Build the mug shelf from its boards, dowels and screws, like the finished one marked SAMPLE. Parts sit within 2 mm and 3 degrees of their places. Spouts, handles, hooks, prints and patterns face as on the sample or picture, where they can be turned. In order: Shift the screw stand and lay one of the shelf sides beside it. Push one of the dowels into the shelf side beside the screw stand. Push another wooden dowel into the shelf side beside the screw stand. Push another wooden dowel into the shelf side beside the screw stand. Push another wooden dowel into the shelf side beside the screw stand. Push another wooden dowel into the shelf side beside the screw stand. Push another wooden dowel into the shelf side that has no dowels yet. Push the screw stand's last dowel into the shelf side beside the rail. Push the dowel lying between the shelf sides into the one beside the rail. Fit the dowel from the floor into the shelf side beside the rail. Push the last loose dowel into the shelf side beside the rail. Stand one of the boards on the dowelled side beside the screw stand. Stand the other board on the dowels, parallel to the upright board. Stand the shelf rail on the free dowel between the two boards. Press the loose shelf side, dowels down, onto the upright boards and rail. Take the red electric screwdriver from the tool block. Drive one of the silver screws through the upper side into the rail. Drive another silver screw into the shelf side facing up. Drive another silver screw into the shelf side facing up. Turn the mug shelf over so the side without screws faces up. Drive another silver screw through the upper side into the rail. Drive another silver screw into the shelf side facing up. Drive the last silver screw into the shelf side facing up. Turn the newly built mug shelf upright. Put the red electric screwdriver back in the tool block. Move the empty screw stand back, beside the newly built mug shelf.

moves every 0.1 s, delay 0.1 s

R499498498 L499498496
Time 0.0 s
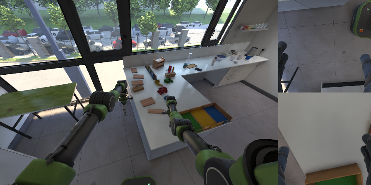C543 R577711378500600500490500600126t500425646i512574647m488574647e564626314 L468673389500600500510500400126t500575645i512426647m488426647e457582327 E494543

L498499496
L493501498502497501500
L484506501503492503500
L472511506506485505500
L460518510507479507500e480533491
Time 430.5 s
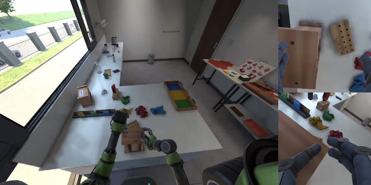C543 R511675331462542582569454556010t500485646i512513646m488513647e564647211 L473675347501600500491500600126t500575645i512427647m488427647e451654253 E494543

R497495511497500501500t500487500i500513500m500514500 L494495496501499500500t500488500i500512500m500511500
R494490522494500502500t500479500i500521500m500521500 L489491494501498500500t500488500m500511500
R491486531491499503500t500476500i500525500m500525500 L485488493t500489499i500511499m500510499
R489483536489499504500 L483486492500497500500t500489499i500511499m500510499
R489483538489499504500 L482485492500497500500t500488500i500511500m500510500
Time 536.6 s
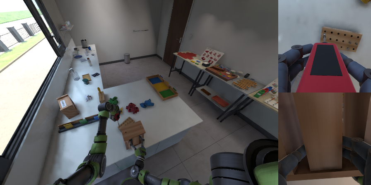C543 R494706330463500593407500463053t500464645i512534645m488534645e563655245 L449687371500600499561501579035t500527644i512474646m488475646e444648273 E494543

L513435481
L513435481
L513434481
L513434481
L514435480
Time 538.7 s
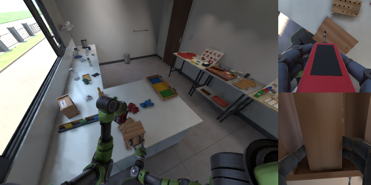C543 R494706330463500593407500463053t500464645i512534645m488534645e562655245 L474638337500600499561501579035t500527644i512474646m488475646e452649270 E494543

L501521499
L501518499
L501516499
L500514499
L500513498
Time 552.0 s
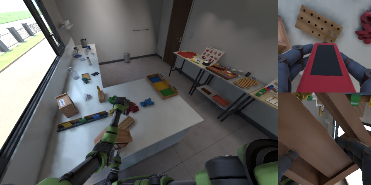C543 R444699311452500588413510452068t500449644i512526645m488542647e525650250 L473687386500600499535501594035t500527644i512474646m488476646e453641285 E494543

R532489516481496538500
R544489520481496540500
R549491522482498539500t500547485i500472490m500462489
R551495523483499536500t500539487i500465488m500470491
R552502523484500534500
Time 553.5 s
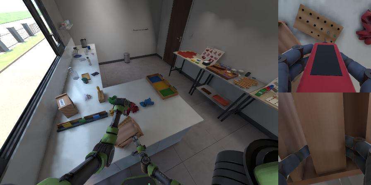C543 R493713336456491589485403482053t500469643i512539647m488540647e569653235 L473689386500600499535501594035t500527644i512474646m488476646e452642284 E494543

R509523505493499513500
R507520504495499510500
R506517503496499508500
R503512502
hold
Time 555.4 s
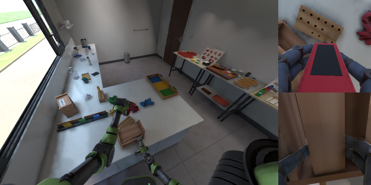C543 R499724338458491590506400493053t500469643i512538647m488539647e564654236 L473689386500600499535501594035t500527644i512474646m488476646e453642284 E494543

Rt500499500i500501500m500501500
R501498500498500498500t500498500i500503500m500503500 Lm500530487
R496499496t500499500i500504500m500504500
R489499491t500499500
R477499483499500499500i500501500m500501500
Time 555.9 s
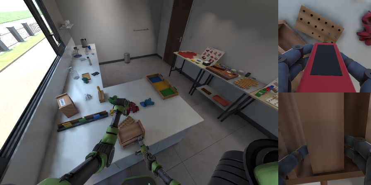C543 R500723338457495590504400497059t500464644i512541647m488541647e566654235 L473689386500600499535501594035t500527644i512474646m488476646e454642284 E494543

R466498478i500499500m500498500 L500498499
R458498476499501498500
R456498477499501498500
R457498480t500501499
R461498484498500499500
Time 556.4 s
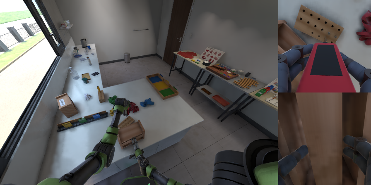C543 R487723331458497591502400498061t500463644i512541647m488541647e566654240 L473689386500600499535501594035t500527644i512474646m488476646e453642284 E494543

R467498488
R474499491t500502500
R484499494
R492499497t500503500
hold
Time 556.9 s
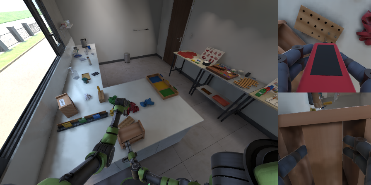C543 R474723326459499591501400500061t500462643i512541647m488541647e561655245 L473689386500600499535501594035t500527644i512474646m488476646e453642284 E494543

hold
Rt500504500
hold
Rt500500502i500492499m500492500
Rt500503501i500497499m500497499
Rt500516498i500488498m500488498
Rt500531491i500480495m500480495
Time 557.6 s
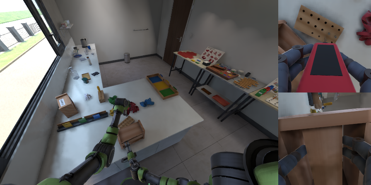C543 R473723326458500591501400500056t500463645i512537646m488537646e560655245 L473689386500600499535501594035t500527644i512474646m488476646e453642284 E494543

Rt500540485i500472493m500471493
Rt500538485
Rt500540484i500469491m500469491
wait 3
R501497499
R502494500499500502500
R505489501498500505500
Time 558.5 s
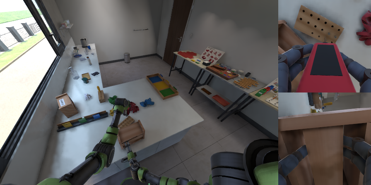C543 R473723326458500591501400500053t500465644i512536646m488536646e560655245 L473689386500600499535501594035t500527644i512474646m488476646e454642284 E494543

R507484502496500508500
R511480504495500511500
R514475505493500515500
R517472507493500517500
R520471508492500518500
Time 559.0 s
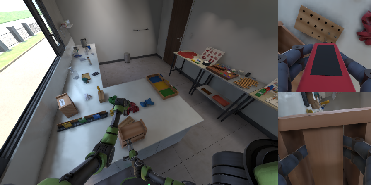C543 R477716327458500591514401507053t500465644i512535646m488536646e566654242 L473689386500600499535501594035t500527644i512474646m488476646e454642284 E494543

R521472509492500518500
R522474509492500518500
R522477509493500517500
R521480509494500516500
R521482509494500515500
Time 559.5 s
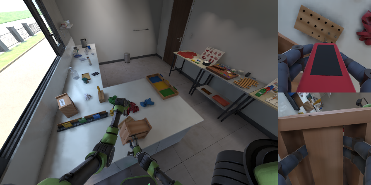C543 R486706331458501591538409518053t500465644i512536646m488536646e573652232 L473689386500600499535501594035t500527644i512474646m488476646e453642284 E494543

R521483509494500515500
R523484510493500516500
R524484511492500517500
R527485512492500518500
R528486512492500519500
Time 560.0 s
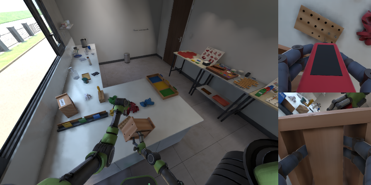C543 R496700336458500591557422527053t500466644i512536646m488536646e572651224 L473689386500600499535501594035t500527644i512474646m488476646e453642285 E494543

R530488513492500519500
R530489513492500519500
R531491514492500519500
R531494514492500519500
R532496514492500519500
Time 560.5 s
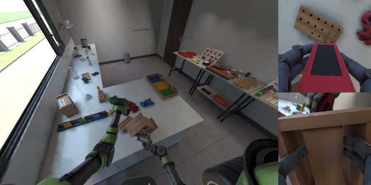C543 R508695342458500591575444535053t500466644i512536646m488536646e563651219 L473689386500600499535501594035t500527644i512474646m488476646e453642284 E494543

R532498513492501519500
R532500513492501519500
R531502513492500518500
R528504512492500517500
R525505510493500515500
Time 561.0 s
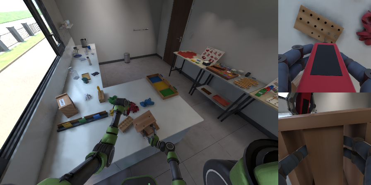C543 R522695348458499591587470540053t500466644i512536646m488536646e554652225 L473689386500600499535501594035t500527644i512474646m488476646e453642284 E494543

R520505508494500513500
R517505506495500510500
R514504505496500509500
R512504504496500508500
R511504504496500508500
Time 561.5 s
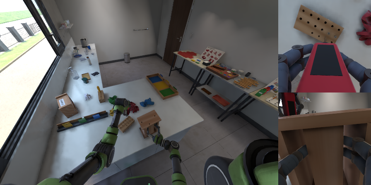C543 R530698352459499591591490541053t500466644i512536646m488536646e552654233 L473689385500600499535501594035t500527644i512474646m488476646e453642284 E494543

R510504504496499507500
R508503504497499506500
R506502503498499504500
R503501501
hold
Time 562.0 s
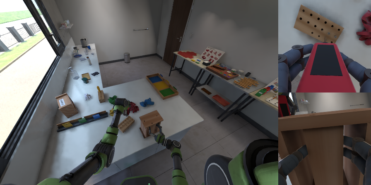C543 R535700354459500591591501541053t500466644i512536646m488536646e553655239 L473689385500600499535501594035t500527644i512474646m488476646e453642284 E494543

hold
hold
hold
L501498499500505500500
L502498498500510500500
L504497498500519500500
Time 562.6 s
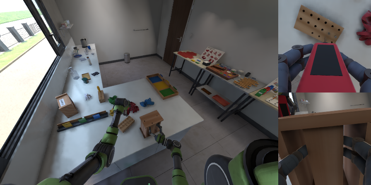C543 R535700354459500591591500541053t500466644i512536646m488536646e553655240 L473689386500600499536501593035t500527644i512474646m488476646e453642284 E494543

L506497498500526500500
L507496498500531500500
L508496498500534499500
L508495498500535499500
L508497498500535499500
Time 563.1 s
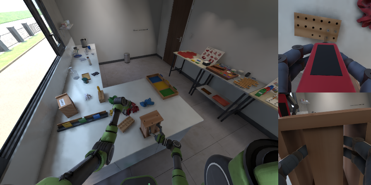C543 R535700354459500591591500541053t500466644i512536646m488536646e553655240 L475688385499600499566501575035t500527644i512474646m488476646e453640287 E494543

L508501498500533500500
L507506498500530500500
L505512498500522500500
L503515498500513499500
L501512498
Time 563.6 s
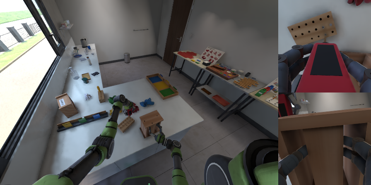C543 R535700354459500591591500541053t500466644i512536646m488536646e553655240 L479690385499600499592501538035t500527644i512474646m488476646e452637292 E494543

hold
hold
hold
L499504499
L499509499
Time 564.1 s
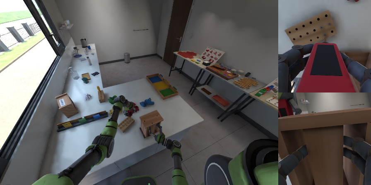C543 R535700354459500591591500541053t500466644i512536646m488536646e553655240 L479694385500600499594500534035t500527644i512474646m488476646e452636293 E494543

L499512499
L500511499
L500509499
L500507499
L500505499
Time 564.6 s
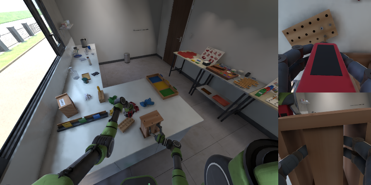C543 R535700354459500591591500541053t500466644i512536646m488536646e553655240 L479699385500600499594501534035t500527644i512474646m488476646e452636293 E494543

L500505499
hold
hold
L499503498
L499499499
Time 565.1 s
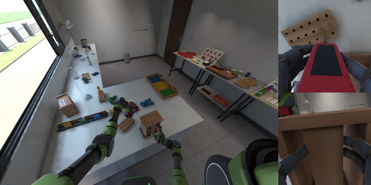C543 R535700354459500591591500541053t500466644i512536646m488536646e553655240 L479700385500600499594501534035t500527644i512474646m488476646e452636294 E494543

hold
hold
hold
hold
L500492499
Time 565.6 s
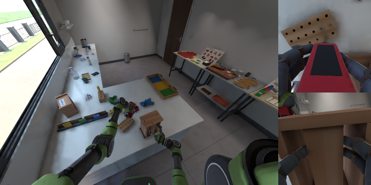C543 R535700354458500591591500542053t500466644i512536646m488536646e553655240 L479700385500600499594500534035t500527644i512474646m488476646e452636293 E494543

L500484499
L500475499
L500470498
L502465497
L505461495
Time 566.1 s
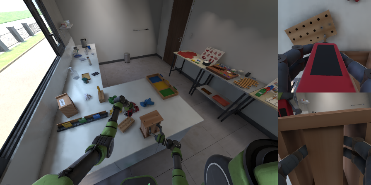C543 R535700354458500591591500542053t500466644i512536646m488536646e553655240 L479692385500600499594500534035t500527644i512474646m488476646e452636293 E494543

L512453492
R500499499 L518446488
L522440486
L524438485
L524437485500500501500
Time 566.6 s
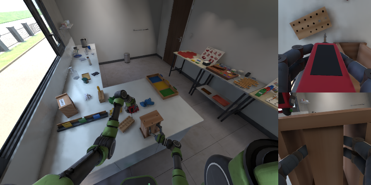C543 R535700354458500591591500542053t500466644i512536646m488536646e553655240 L485672381500600500594500534035t500527644i512474646m488476646e454637292 E494543

L524437484
L524436484
L525437484
L528439483
L532443481
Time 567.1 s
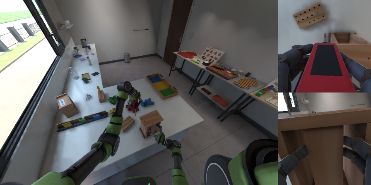C543 R535700354458500591591500542053t500466644i512536646m488536646e553655240 L495646375499600500594501534035t500527644i512474646m488476646e460633295 E494543

L538451476
L545461472t500465484m500530486
L552474468
L555486466
L555495466
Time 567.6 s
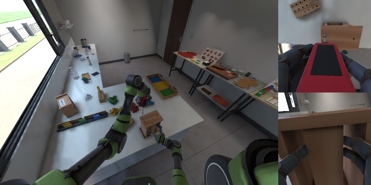C543 R535700354458500591591500542053t500466644i512536646m488536646e553655240 L513630365499600500594501534035t500527644i512474646m488476646e470628298 E494543

L551500468499500500500
L539505475
L525509483
L512508491
hold
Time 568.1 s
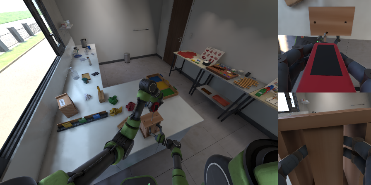C543 R535700354458500591591501542053t500466644i512536646m488536646e553655240 L530631354498600499594502534035t500527644i512474646m488476646e479629292 E494543

hold
hold
L499505499
L500512499
L501518500
L501519500
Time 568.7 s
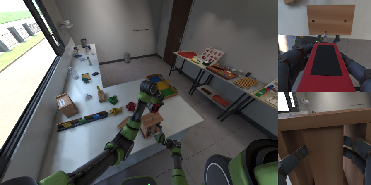C543 R535700354458500591591500542053t500466644i512536646m488536646e553655240 L531634354499600499594502534035t500527644i512474646m488476646e479630291 E494543

L500518499
L499515499
L499513499
L499512499
L499509498
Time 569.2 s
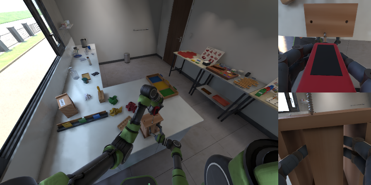C543 R535700354458500591591500542053t500466644i512536646m488536646e553655240 L532641355499600499594502534035t500527644i512474646m488476646e478633288 E494543

hold
hold
hold
L499501499
L499504499
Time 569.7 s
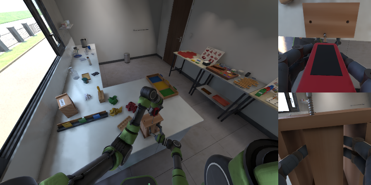C543 R535700354458500591591500542053t500466644i512536646m488536646e553655240 L532644354499600499594502534035t500527644i512474646m488476646e477634287 E494543

L499506499
L498507499
hold
hold
L499503498
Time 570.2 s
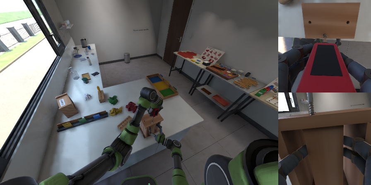C543 R535700354458500591591500542053t500466644i512536646m488536646e553655240 L532646355499600499594501534035t500527644i512474646m488476646e477635287 E494543

hold
hold
hold
hold
hold
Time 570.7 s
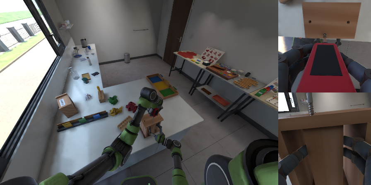C543 R535700354458500591591500542053t500466644i512536646m488536646e553655240 L532646355499600499594502534035t500527644i512474646m488476646e477634287 E494543

L499503498
Rt500539483i500469492m500469492 L499505498501501500500
L499507498
L499509499
L498509499
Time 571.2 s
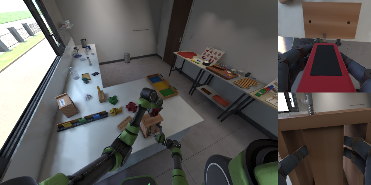C543 R535700355459500591591500541053t500466644i512536646m488536646e553655240 L532647355499600499594502535035t500527644i512474646m488476646e477635286 E494543

L498510499
hold
L499510499
L499510499t500464483m500528489
L499510499
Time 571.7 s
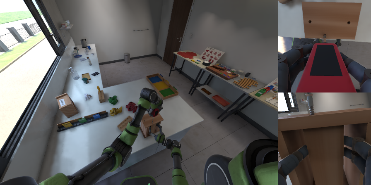C543 R535700355459500591591500541053t500466644i512537646m488537646e553655241 L532647355499600499594502535035t500527644i512474646m488476646e477635287 E494543

L498510499
L498510499
L498510498
L499510498
L499510498
